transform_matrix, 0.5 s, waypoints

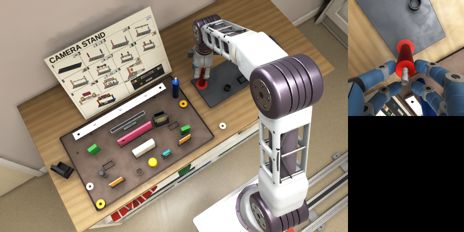R 816 -104 136, 0 1 -100, -86 51 0, 23, tips 18 -20 147, 18 19 147, -18 15 146, -18 -15 146. Camera 418 272 1097, 29 -19 -94, -54 -84 0
matrix: -0.510 -0.860 0.005 0.816 -0.860 0.510 0.006 -0.104 -0.008 -0.001 -1.000 0.136; gripper: 0.023; thumb: 0.018 -0.020 0.147; index: 0.018 0.019 0.147; middle: -0.018 0.015 0.146; ring: -0.018 -0.015 0.146

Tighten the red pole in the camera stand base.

matrix: -0.984 -0.179 0.003 0.824 -0.179 0.984 0.006 -0.116 -0.004 0.005 -1.000 0.136; gripper: 0.006; thumb: 0.018 -0.005 0.141; index: 0.018 0.000 0.139; middle: -0.018 0.000 0.139; ring: -0.018 0.000 0.139
